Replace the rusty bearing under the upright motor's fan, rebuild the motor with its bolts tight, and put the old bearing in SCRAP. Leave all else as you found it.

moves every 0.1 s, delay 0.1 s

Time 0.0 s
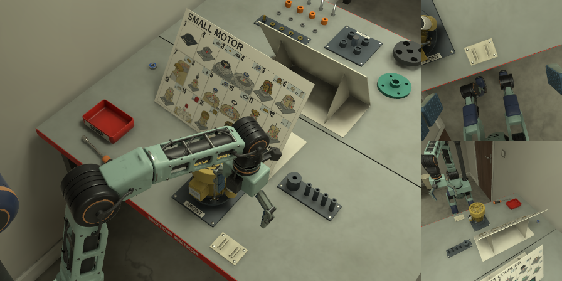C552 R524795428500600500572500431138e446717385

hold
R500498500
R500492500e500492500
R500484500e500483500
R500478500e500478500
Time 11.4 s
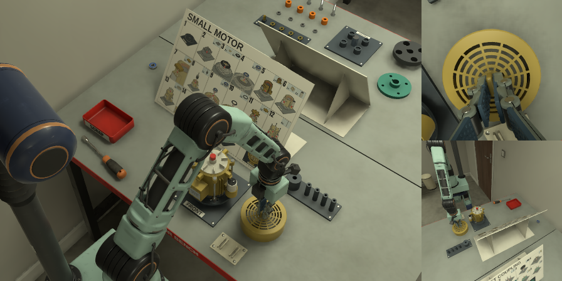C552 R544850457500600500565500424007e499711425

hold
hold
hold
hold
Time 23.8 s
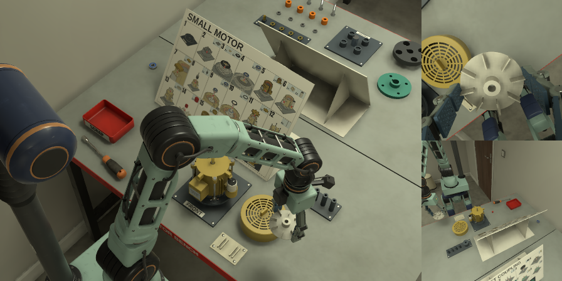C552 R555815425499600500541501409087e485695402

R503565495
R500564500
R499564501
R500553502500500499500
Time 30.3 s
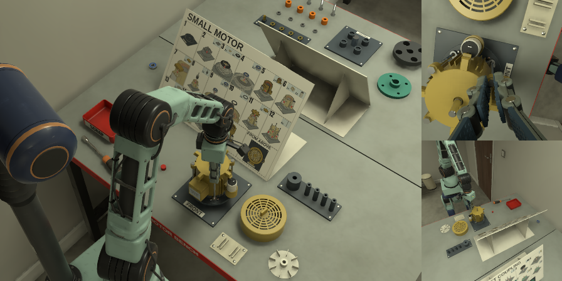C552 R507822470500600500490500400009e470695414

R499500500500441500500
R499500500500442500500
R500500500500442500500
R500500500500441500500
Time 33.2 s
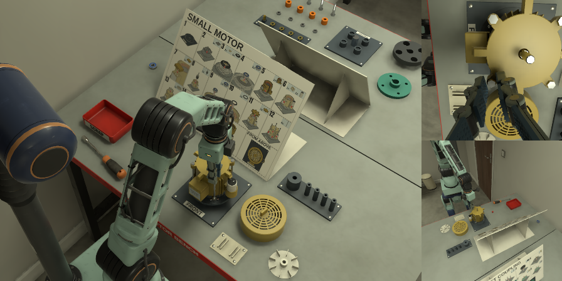C552 R507822471500600500549500587016e479695408

R500500500500558500500
R500500500500557500500
R500500500500558500500
R500500500500558500500
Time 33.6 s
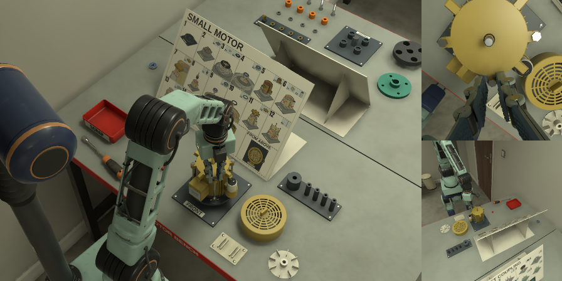C552 R507822471500600500600500507016e476695410

R500500499500558500500
R500500500500559500500
R500500500500559500500
R500500500500558500500
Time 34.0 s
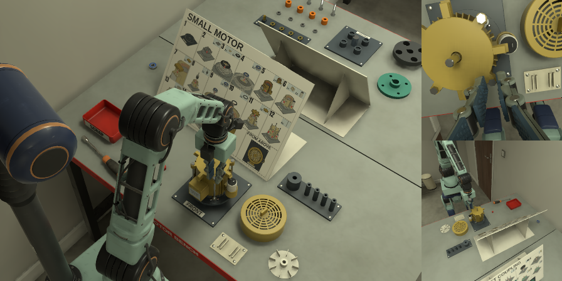C552 R507822471500600500577500436016e474695412

R500500500500559500500
R500500500500558500500
R500500500500558500500
R500500500500558500500
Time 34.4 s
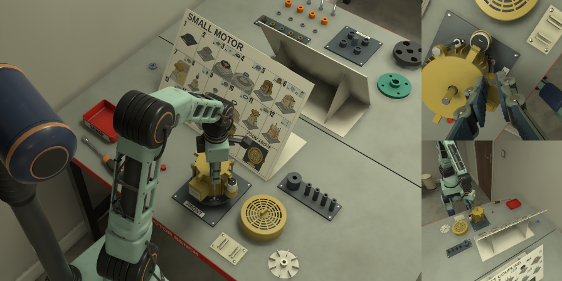C552 R507822471500600500500500400016e471695413

R500500499500559500500
R500500500500558500500
R500501500500559500500
R500500500500558500500
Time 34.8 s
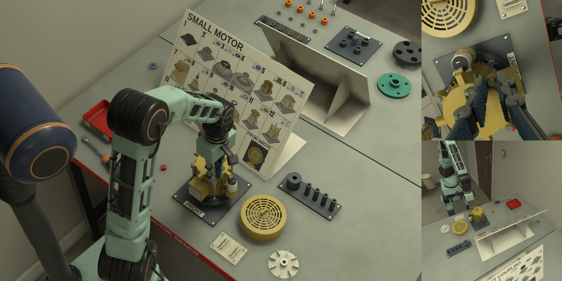C552 R507822471500600500417500444016e467695415

R500500500500554500484e489501506
R500500500500535500500
R500500500
hold
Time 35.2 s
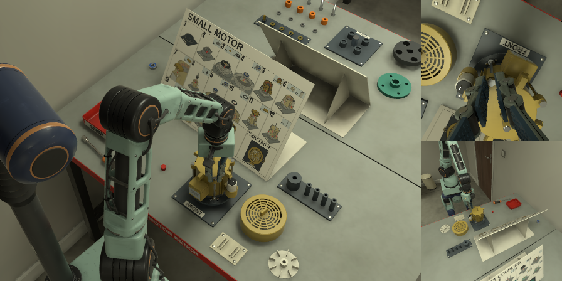C552 R507822471500600500400500502010e464696417

hold
hold
hold
hold
R500500500500476500500
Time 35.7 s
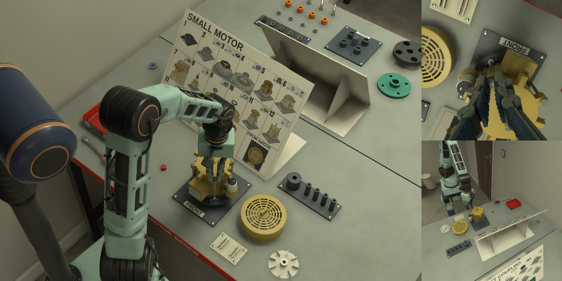C552 R507822471500600500400500503009e464696417

R500500500500452500500
R500500500500443499500
R500500500500442499500
R500500500500441500500
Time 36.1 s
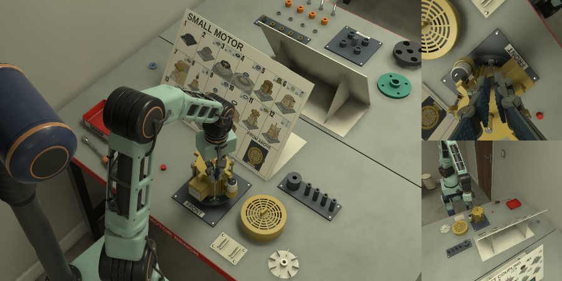C552 R507822471500600500414500449009e467695416

R500500500500441500500
R501500500500441500500
R501500500500442500500
R501500500500443500500
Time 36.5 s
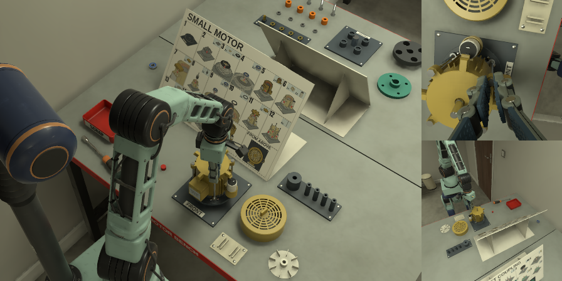C552 R507822471500600500484500401009e470695414

R501500500500442500500
R501500501500442500500
R501500501499441500500
R501500501500442500500
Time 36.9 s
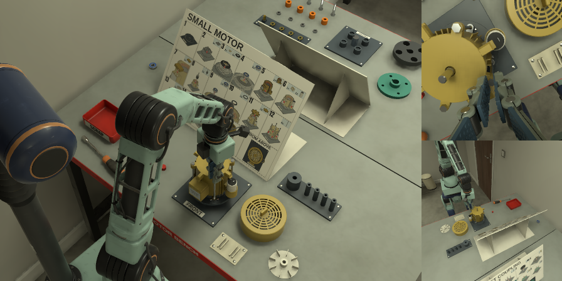C552 R507822470500600500565500424009e473695412

R500500501500441500500
R500500501500442500500
R500500501500443500500
R500500501500441500500
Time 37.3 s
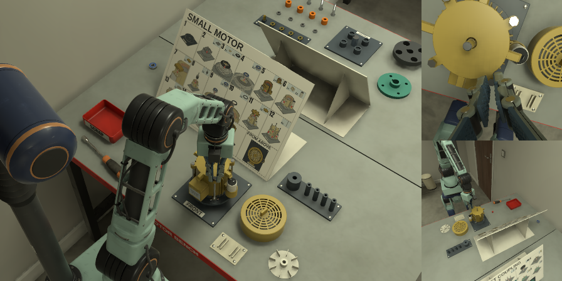C552 R507822470500600499600500500009e476695410

R500500501500442500500
R500500501500441500500
R499500501500441500500
R499500501500442500500
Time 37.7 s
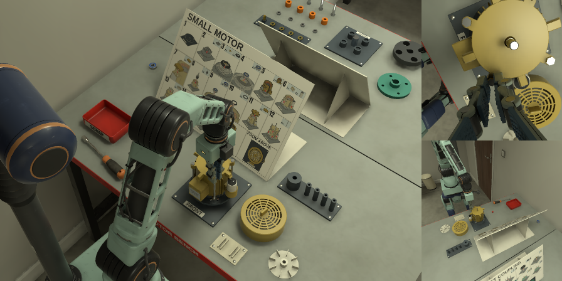C552 R507822470500600500563500578009e479695409

R499500501500441500500
R499500501500442500500
R499500501500446501510
R499500500500466501507
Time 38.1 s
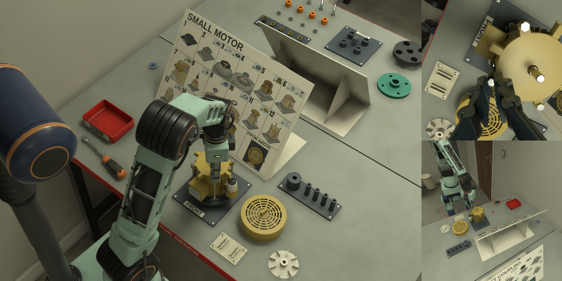C552 R507822471500600500481500598009e482695407

R499500500500488500500
hold
hold
hold
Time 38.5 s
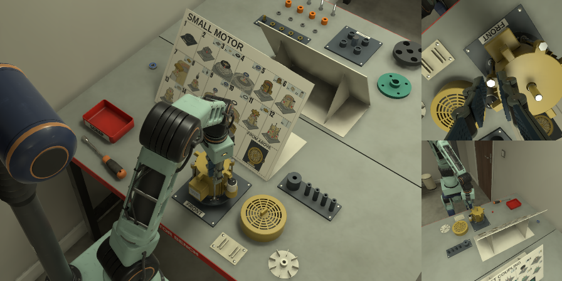C552 R507822471500600500453500588019e484696406

hold
hold
R501500500500524500500
R501500500500548500500
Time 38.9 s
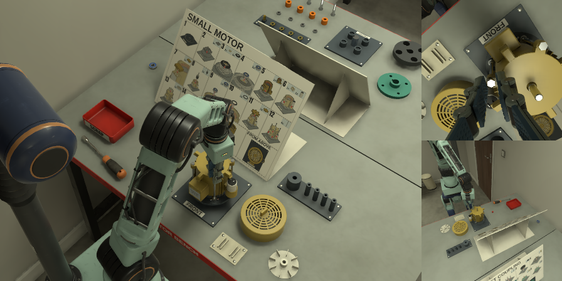C552 R507822471500600500465500594016e483696406

R500500500500558500500
R499500500500558500500
R500500500500558500500
R500500500500559500500
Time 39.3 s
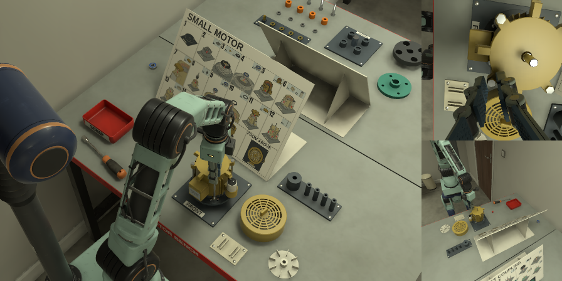C552 R507822471500600500540500592016e480695408

R500500500500558500500
R500500500500558500500
R500500500500558500500
R500500500500558500500
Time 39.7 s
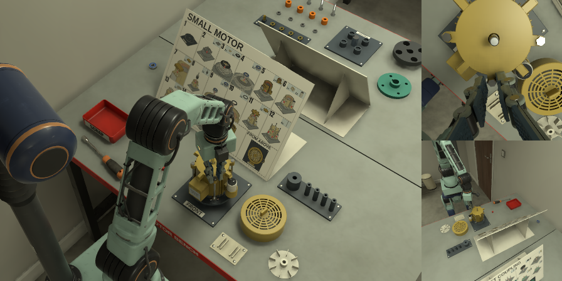C552 R507822471500600500596500528016e477695409

R500500500500558500500
R500500500500558500500
R500500500500558500500
R500500500500558500500
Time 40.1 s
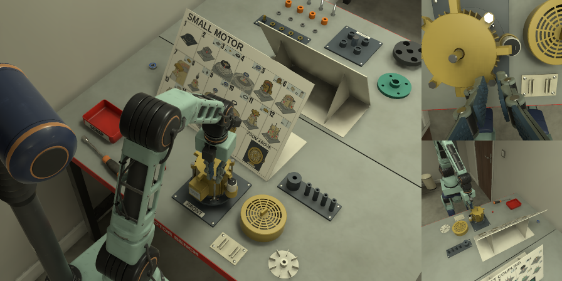C552 R507822471500600500584500445016e474695411

R500500500500559500500
R500500500500558500500
R500500500500559500500
R500500500500559500500
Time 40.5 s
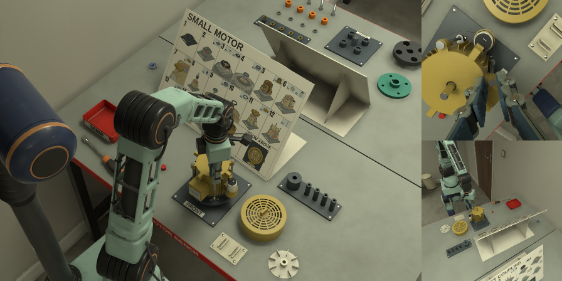C552 R507822471500600500512500401016e472695413

R500500500500558500500
R500501500500559500500
R500501500500558500500
R500500500500559500500
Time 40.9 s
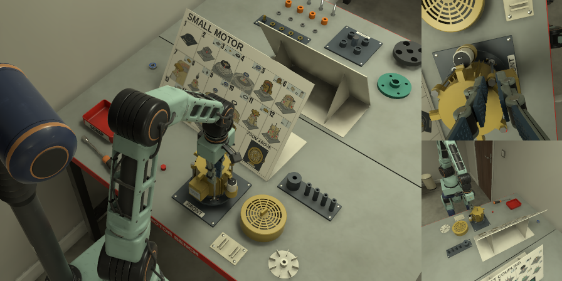C552 R507822471500600500431500427016e469695414

R500500500500558500500e489501506
R500500500500554500484
R500500500500533500500
R500500499500511500500
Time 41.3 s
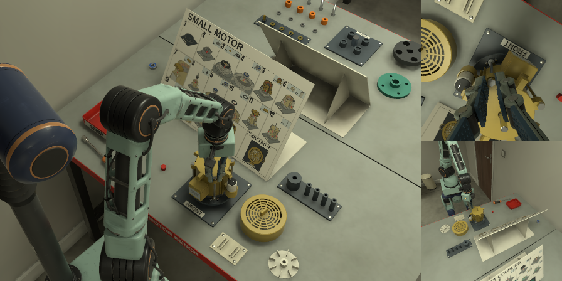C552 R507822471500600500400500499011e465696417

hold
hold
R500500500
hold
hold
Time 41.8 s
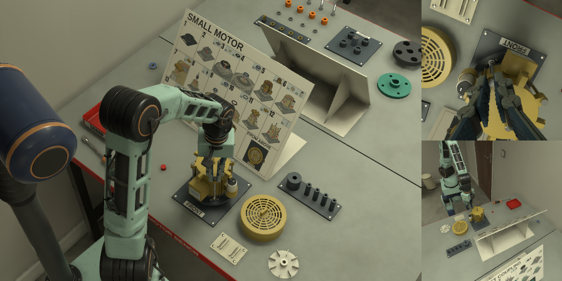C552 R507822471500600500400500503009e464696417

R500500500500476500500
R500500500500452500500
R500500500500443500500
R500500500500442500500
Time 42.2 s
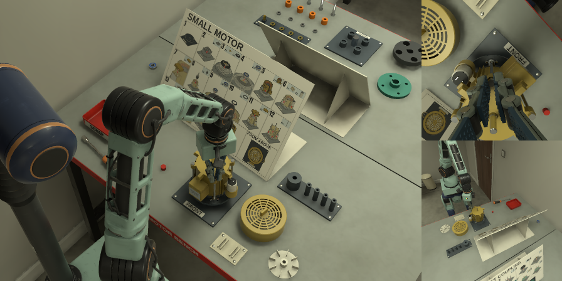C552 R507822471500600500414500449009e467695416

R500500500500442500500
R500500500500443500500
R500500500500443500500
R500500500500441500500
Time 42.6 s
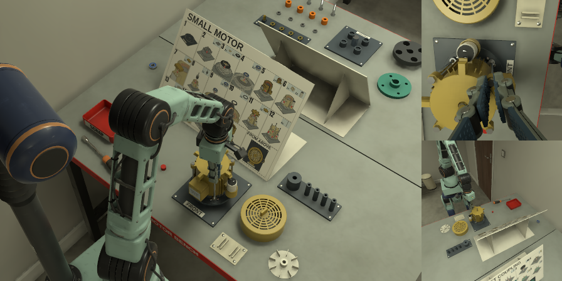C552 R507822471500600500473500404009e469695414

R500500500500442500500
R500500500500442500500
R500500500500442500500
R500500500500441500500
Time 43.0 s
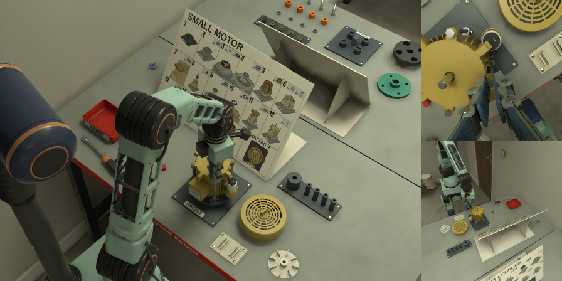C552 R507822470500600500565500424009e473695412

R500500501500442500500
R500500501500441500500
R500500501500442500500
R500500501500442500500
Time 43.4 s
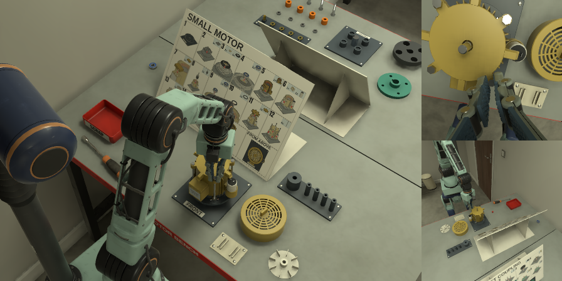C552 R507822470500600500599500490009e475695411

R500500501500441500500
R500500501500442500500
R500500501500442500500
R500500501500441500500
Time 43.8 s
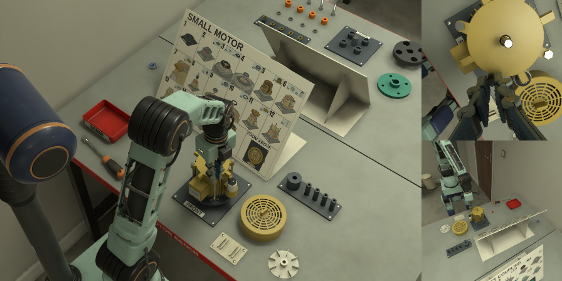C552 R507822470500600500571500570009e478695409

R500500501500442500500
R500500501500443500500
R500500501500443500500
R499500501500445500510
